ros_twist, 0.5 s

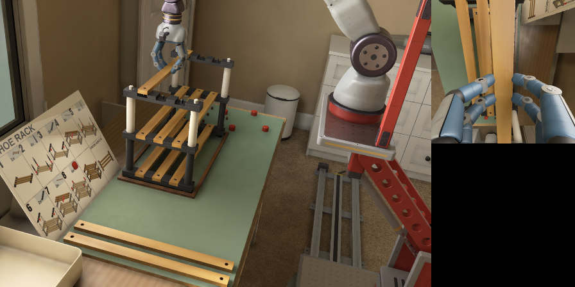R 784 9 336, 0 0 -100, 100 1 0, 24, tips 19 -19 146, 18 21 146, -18 20 146, -18 -20 146. Base. Camera 331 1356 855, 17 -86 -49, -96 -25 11

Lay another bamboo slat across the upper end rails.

twist: {linear: {x: 0.000, y: 0.000, z: -0.016}, angular: {x: 0.00, y: 0.00, z: 0.00}}
gripper: {position: 0.010}
thumb: {thumb_x: 0.000, thumb_y: 0.000, thumb_z: 0.000}
index: {index_x: 0.000, index_y: 0.000, index_z: 0.000}
middle: {middle_x: 0.000, middle_y: 0.000, middle_z: 0.000}
ring: {ring_x: 0.000, ring_y: 0.000, ring_z: 0.000}
cmd_vel: {linear: {x: 0.000, y: 0.000}, angular: {z: 0.000}}
